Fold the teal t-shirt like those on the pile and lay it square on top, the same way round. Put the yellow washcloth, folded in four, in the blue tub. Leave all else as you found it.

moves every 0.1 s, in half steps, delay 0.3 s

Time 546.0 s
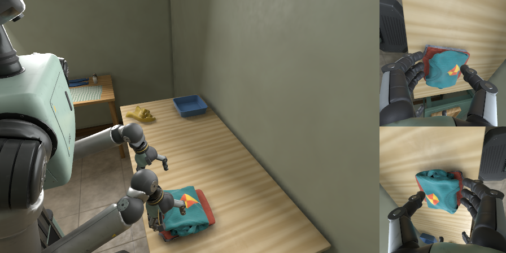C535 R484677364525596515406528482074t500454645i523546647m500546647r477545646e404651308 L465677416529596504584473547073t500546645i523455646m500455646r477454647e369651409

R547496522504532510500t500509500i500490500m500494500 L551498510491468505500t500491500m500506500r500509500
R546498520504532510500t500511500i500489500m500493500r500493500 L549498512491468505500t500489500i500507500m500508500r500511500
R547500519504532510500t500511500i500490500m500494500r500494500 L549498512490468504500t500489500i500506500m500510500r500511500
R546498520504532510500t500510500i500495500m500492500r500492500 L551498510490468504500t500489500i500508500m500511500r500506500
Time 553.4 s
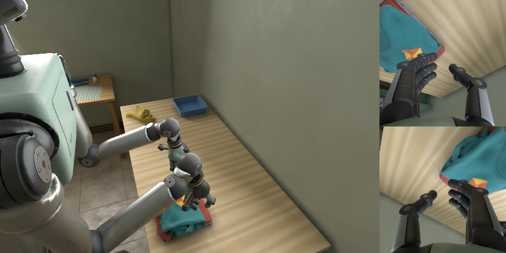C535 R507677377520597513407515532024t500478645i523520647m500520647r477520647e425653320 L491677422525597504550484585025t500522645i523479647m500479647r477479647e392653415

R427508475494472484500t500499500i500501500m500501500r500501500 L432510470514526492500t500501500i500499500m500499500r500499500
R422514477494472484500t500496500i500504500m500504500r500504500 L429514468516528494500t500504500i500496500m500496500r500496500
R420516481494472484500t500500499i500501500m500501500r500501500 L431516466514528492500t500501500i500499500m500499500r500499500
R421520483494472484500t500496500i500503500m500504500r500504500 L433518466516528491500t500504500i500496500m500496500r500496500
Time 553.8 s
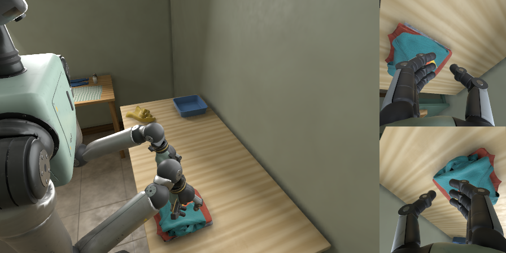C535 R494678372528595514404527510028t500476645i523522647m500522647r477522647e417653303 L478678417531595508566473570030t500524645i523477647m500477647r477477647e376653422

R425522487496472484500t500499500i500501500m500501500r500501500 L436522466514528492500t500501500i500499500m500499500r500499500
R435526492495472486500t500496500i500504500m500504500r500504500 L445526470514528492500t500504500i500496500m500496500r500496500
R445530494493472487500t500499500i500501500m500501500r500501500e647448470 L454528471513528493500t500501500i500499500m500499500r500499500
R459534500498480489500t500496500i500504500m500504500r500504500e638458517 L468532480510520490500t500504500i500496500m500496500r500496500
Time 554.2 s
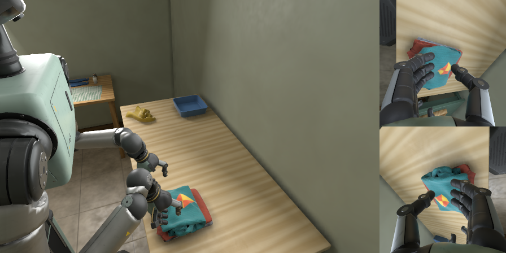C535 R477682367537592515409539489033t500474645i523525647m500525647r477525647e432645275 L463682409539591512577461551035t500527645i523474647m500474647r477474647e369647450

R470536503500490489500t500496500i500504500m500504500r500504500e624466549 L479536484507510490500
R479540503503496489500e606472571 L485540490505506490500
R483548505503498489500e591476590 L488548484503502489500
R486554505503500489500e577476601 L495552486506500489500
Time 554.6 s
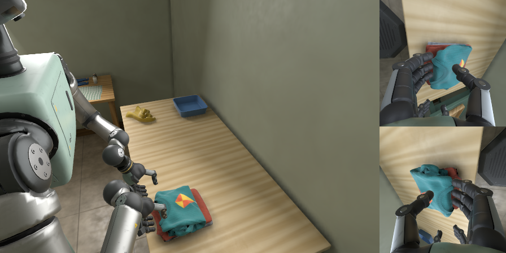C535 R466688366544588520417548473039t500471645i523528647m500528647r477528647e464635275 L454688404547587514581451533041t500530645i523471647m500471647r477471647e392636472

R491548508503502489500e561474593 L499548487505500490500
R495538507502502493500e544476574 L500538492502500493500
R497522503500500497500e524484543 L502522496502500496500
Re509494516
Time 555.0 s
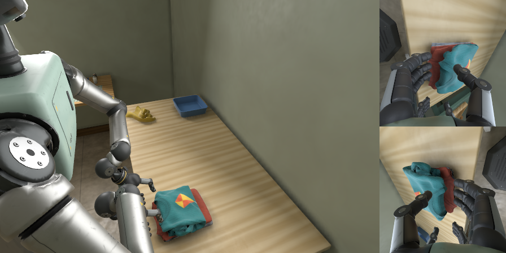C535 R463698367552583523422556473044t500469645i523531647m500530647r477530647e481629296 L452698401554582516577443530044t500532645i523469647m500469647r477469647e419629469

R497500500500500500500
hold
hold
hold
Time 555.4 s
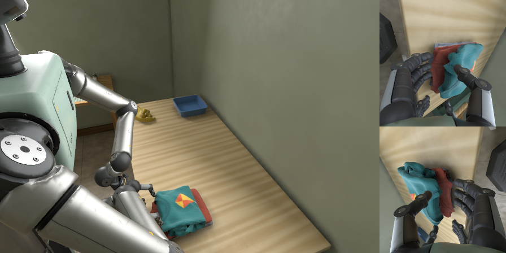C535 R463703368554581523423558474044t500468645i523531647m500530647r477530647e484627301 L452703401557581517575441529044t500532645i523469647m500469647r477469647e425627466

R500498500
hold
hold
L499498499
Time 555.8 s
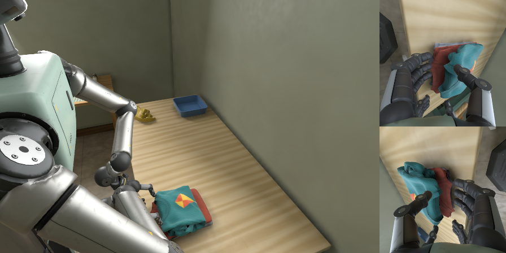C535 R463703368554581523423558474044t500468645i523531647m500530647r477530647e484627301 L452703401556581517575441530044t500532645i523469647m500469647r477469647e425627466

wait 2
R507502502499500501500 L506502503
R515506502497500503500t500499500m500501500r500501500 L512502508500500503500t500501500
R521508502497500503500 L519502509
R523508504498500504500i500501500 L518502511501498504500i500499500m500499500r500499500
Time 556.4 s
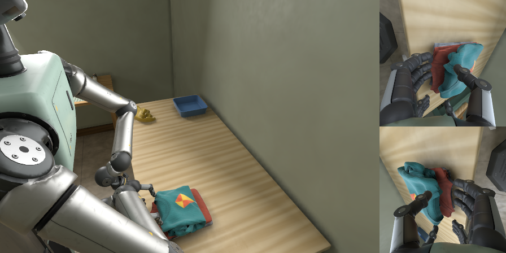C535 R463703368554581523423558474044t500468645i523531647m500530647r477530647e485627302 L453703401556581517575441530044t500532645i523469647m500469647r477469647e425627466

R521506505497500506500t500499500 L518500508t500501500
R521502505496500504500 L514502509
R520500504497500503500 L515500508501500501500t500501500
R521498505499500501500 L517498506500500503500
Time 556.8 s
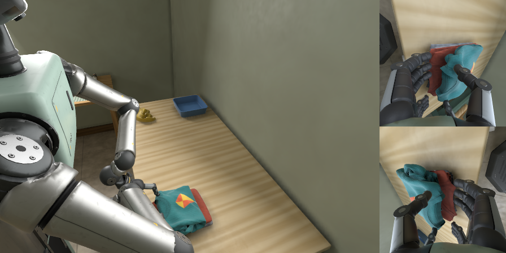C535 R468705369551583522422556473046t500468645i523531647m500531647r477531647e491620307 L457703403554582518577443530045t500532645i523469647m500469647r477469647e426625467

R521498508 L518498508
R519498509 L521498508501500499500
R518498508500500497500 L518500508503500497500
R513498505502500496500 L517498506502500496500
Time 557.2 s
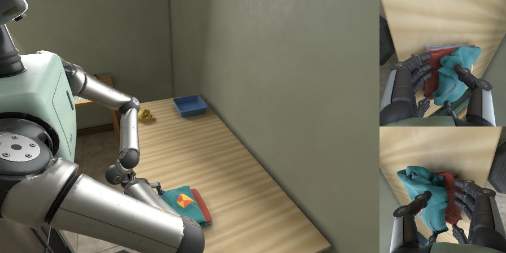C535 R473705370550584520421554472046t500467645i523531647m500531647r477531647e495615311 L461704405553583518577444530046t500533645i523469647m500469647r477469647e430622468

R507496502503500494500 L514496503502500496500
R503494500503500492500i500499500m500499500r500499500 L511496503502500496500
R500494500503500492500 L506496503502500493500
R500492500502500493500t500501500 L504494502503500492500t500499500i500501500m500501500r500501500
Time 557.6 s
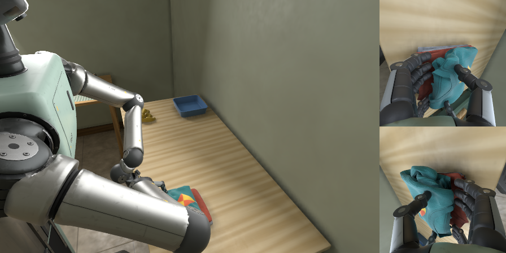C535 R477705371552583521422556472046t500467645i523531647m500531647r477531647e497612314 L465703406555581519576442529046t500533645i523469647m500469647r477469647e434618467

R501492501503500492500 L503494500503500494500
R500492500503500492500 L500494500503500494500
R499492501503500492500t500501500i500499500m500499500r500499500 L500492500502500493500m500501500r500501500
R497492500503500492500t500501500i500498500r500498500 L500492500502500493500i500501500
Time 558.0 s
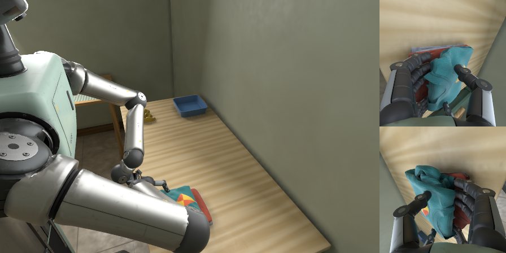C535 R477704372556580522425560473045t500467645i523531647m500530647r477531647e495614313 L467703407559578520573438528046t500533645i523469647m500469647r477469647e436617466

R497492500503500492500 L500492500503500492500t500499500m500501500r500501500
R496492498502500493500t500502500m500498500 L499494499503500492500t500498500i500502500m500502500r500502500
R496492498503500492500 L500492500502500493500t500496499i500503499
R499492499503500492500i500499500r500499500 L500492500503500494500t500498500i500502500
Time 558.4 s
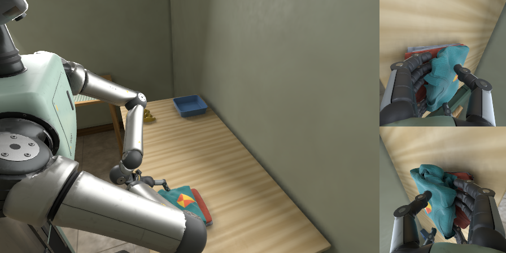C535 R478702372561575524429566475044t500468645i523530647m500530647r477530647e494616312 L467701407562575522570434527045t500532645i523470647m500470647r477470647e437617466

R499492501503500492500 L500492500503500494500t500497499i500502499m500502499r500502499
R497492500502500493500 L499492501502500493500t500499500i500501500m500501500r500501500
R496494498502500496500
L499498499501500499500
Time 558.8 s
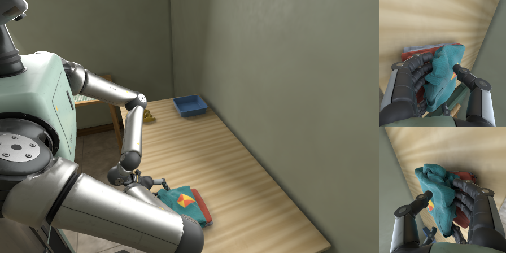C535 R478701372565571525433570476041t500470645i523529647m500528647r477529647e493618311 L468700407566572523567430526041t500530645i523472647m500471647r477471647e436618465

Lt500501500i500499500
hold
L497498500
hold
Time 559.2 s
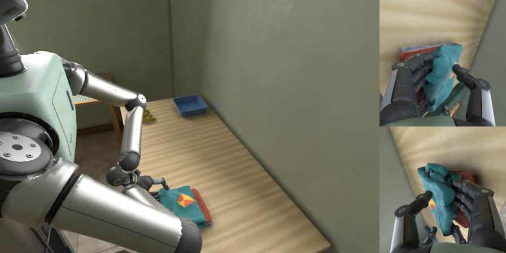C535 R477700372567570526434572477041t500470645i523528647m500528647r477528647e492619310 L468699407568570523565428525039t500529645i523473647m500472647r477472647e437618465

hold
L497498500
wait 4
R500500500t500501500i500499500m500499500 L499500499t500497500i500503500m500503500r500503500
R501502501t500504499i500497499m500497499r500498499 Li500502500m500502500r500502500
Rt500502500i500498500m500498500r500498500 L500502500t500499500i500501500
R497502500t500505500i500495500m500495500r500495500 L500502500t500497500i500503500m500504500r500504500
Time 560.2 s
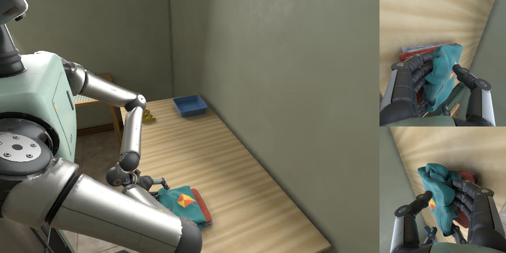C535 R477700372567570526434572477040t500470645i523528647m500528647r477528647e492619311 L468699407568570524565428525040t500530645i523472647m500472647r477472647e436618465

R497502500t500505500m500495500 Lt500496500i500505500m500505500r500505500
R497500500501502499500t500505500i500495500m500495500r500495500 L499500499t500496500m500505500r500505500
R497500500t500505500i500495500m500495500r500495500 L499502499t500496500i500505500m500505500r500505500
R496502498500500500500t500505500i500495500m500495500r500495500 L496502498t500496500i500505500m500505500r500505500
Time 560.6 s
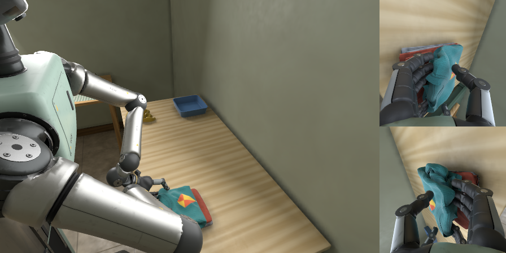C535 R478701372567570526434572477033t500473645i523525647m500525647r477525647e492618312 L468700407568570524565428525034t500527645i523475646m500475647r477475647e437618464

Rt500505500i500495500m500495500r500495500 Lt500496500i500505500m500505500r500505500
R496500498t500505500i500495500m500495500r500495500 L496500498t500496500i500505500m500505500r500506500
R496500498t500505500i500495500m500495500r500495500 L496500498t500496500i500505500m500505500r500505500
R496502498t500505500i500495500m500495500r500495500 L494502497t500496500i500505500m500505500r500505500
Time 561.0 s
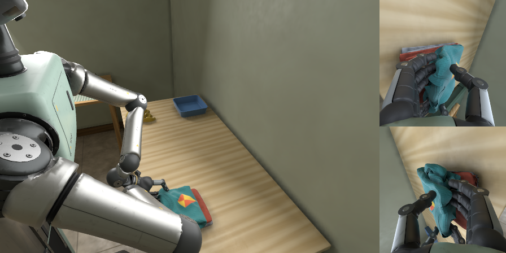C535 R478701372567569526434572478022t500479645i523519647m500519647r477520647e492619312 L468701407568570524565428525023t500522645i523481646m500481647r477481647e438618464

R496502498t500502500i500499500m500499500r500498500 Lt500496500i500504500
R496500498t500505498i500497499m500497499r500497499 L496500498t500496500i500504500m500504499r500504499
R496500498t500510496i500495498m500494498r500495498 L496500498t500496500i500503500
R496500498t500513495i500493498m500493498r500493498 L494500497t500496500i500504500m500505500r500504500
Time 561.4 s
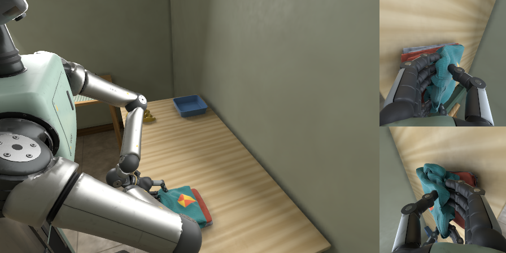C535 R477702372567569526434572477011t500484645i523514647m500513647r477514647e492619313 L467701407568570524565428525014t500518645i523486647m500486647r477486647e438618463

R496500498t500510496 L496500498t500495500i500505500m500505500r500505500
R494500497i500496499m500495498 L496500498t500495500i500505500m500505500
Rt500507497i500497499m500494498r500497499 Lt500495500i500505500m500506500r500506500
Rm500493498 Lt500495500i500505500m500507499r500506500
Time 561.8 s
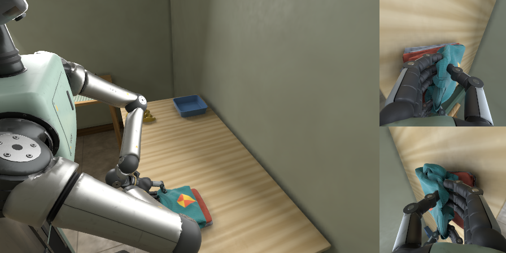C535 R477702371567569526434572477001t500491642i523508645m500511646r477509645e492619313 L467701407568570524565428525008t500515645i523490647m500489647r477490647e437619463

Lt500494500i500505500m500508499r500506500
Lt500497499i500501500m500505498r500502499
Lt500491496i500504498m500509496r500505497
Lt500485493i500506497m500512495r500507496
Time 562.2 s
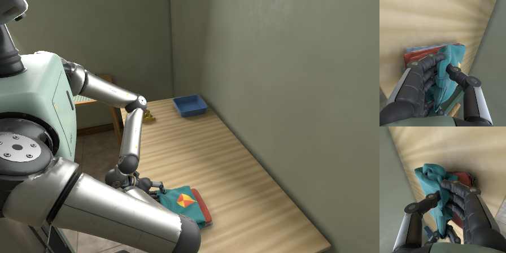C535 R476702371567569526434572477001t500492642i523505644m500511646r477507644e492619313 L467701407568570524565428525004t500513646i523496647m500491649r477495647e437619463

Ri500499500 Lt500483493i500507497m500513495r500509497
Lt500483493
R500494500 L499494501
R501488501500500503500 L499490501497500500500
R501480501500500506500 L499484501497500503500
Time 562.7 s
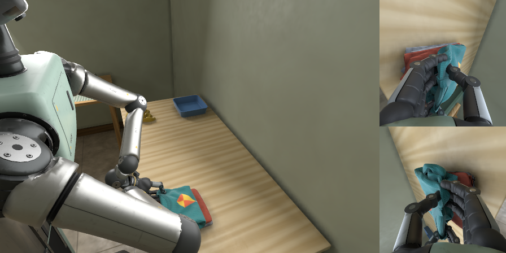C535 R476702371567569526434572477001t500492642i523505644m500511647r477507644e492619313 L467701407568570524565428525003t500511646i523501645m500490649r477499646e437619463

R504474502500500506500t500507497 L501476501497500506500
R504472499498500507500r500498500 L500474503495500507500
R504470502500500508500 L500472503494500505500m500515494
R504472502500500508500 L501474501496500504500
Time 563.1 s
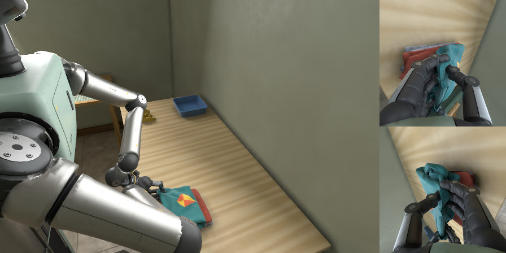C535 R477699372565571526432570477001t500492642i523504644m500511647r477507644e492618308 L467699407567571522566430526003t500511646i523502645m500490649r477499646e435618467

R504474502500500506500m500492497 L501476501496500504500e472508520
R503480500501498504500i500499500 L500480503
R501484499t500507497 L500484503499500501500
R503488500500500500500 L501490501499500501500
